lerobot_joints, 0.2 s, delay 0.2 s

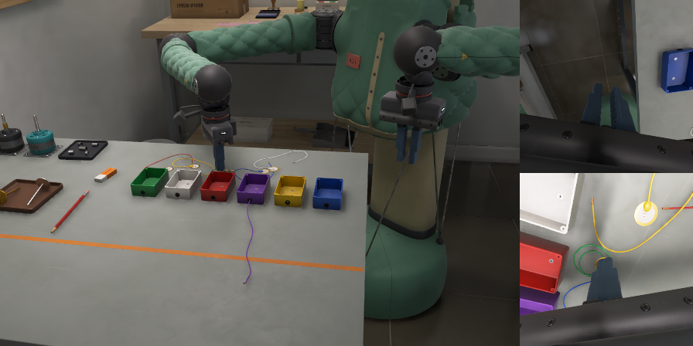R joints 89 19 -85 93 89 -94 92, 777 87 21, 0 0 -100, -31 -95 0, 0. L joints -30 103 41 119 104 -93 -126, 599 501 131, 0 0 -100, 30 -95 0, 13. Torso joints 451. Camera 1377 1035 569, -54 -71 -46, -78 62 -4
{"right_j1.pos": 89.2, "right_j2.pos": 19.1, "right_j3.pos": -85.2, "right_j4.pos": 92.8, "right_j5.pos": 89.2, "right_j6.pos": -94.3, "right_j7.pos": 91.6, "right_grip.pos": 0, "left_j1.pos": -30.4, "left_j2.pos": 103.0, "left_j3.pos": 40.7, "left_j4.pos": 118.6, "left_j5.pos": 103.9, "left_j6.pos": -92.7, "left_j7.pos": -126.0, "left_grip.pos": 12, "t1.pos": 451.3}

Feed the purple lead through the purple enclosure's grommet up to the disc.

{"right_j1.pos": 89.2, "right_j2.pos": 19.1, "right_j3.pos": -86.0, "right_j4.pos": 92.9, "right_j5.pos": 89.1, "right_j6.pos": -93.4, "right_j7.pos": 91.9, "right_grip.pos": 0, "left_j1.pos": -30.4, "left_j2.pos": 102.9, "left_j3.pos": 40.6, "left_j4.pos": 118.6, "left_j5.pos": 103.7, "left_j6.pos": -92.6, "left_j7.pos": -126.0, "left_grip.pos": 12, "t1.pos": 453.0}
